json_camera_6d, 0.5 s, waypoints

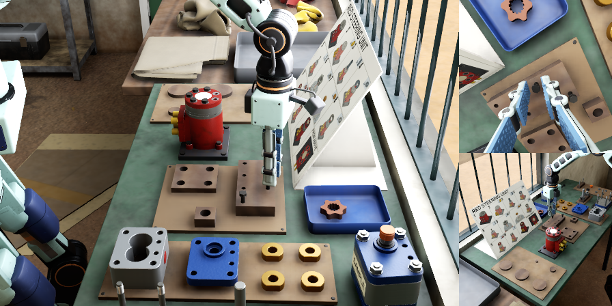R 82 35 1125, 1 84 54, -31 52 -80, 22. Base. Camera 1527, -2 -85 -53
{"arm": {"position": [0.082, 0.035, 1.125], "rotation": [0.951, 0.156, -0.268, -0.310, 0.518, -0.797], "gripper": 0.022}, "base": [0.000, 0.000, 0.000]}

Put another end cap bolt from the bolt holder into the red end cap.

{"arm": {"position": [0.082, 0.043, 1.131], "rotation": [0.948, 0.155, -0.279, -0.318, 0.515, -0.796], "gripper": 0.007}, "base": [0.000, 0.000, 0.000]}
